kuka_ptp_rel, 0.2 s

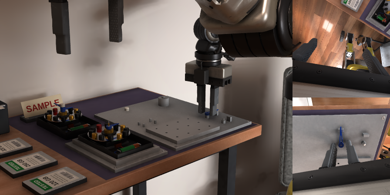R joints 89 61 -108 121 -100 74 154, 359 -240 881, -1 0 -100, -100 4 1, 23. L joints -8 122 33 125 -51 89 -134, 298 271 1142, 0 0 -100, 0 -100 0, 110. Torso joints 428. Base. Camera -190 824 1266, 55 -79 -28, -82 -57 -1

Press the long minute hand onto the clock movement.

R: PTP_REL {A1 -0.18, A2 -0.07, A3 -0.07, A4 -0.11, A5 -0.17, A6 -0.16, A7 0.01}
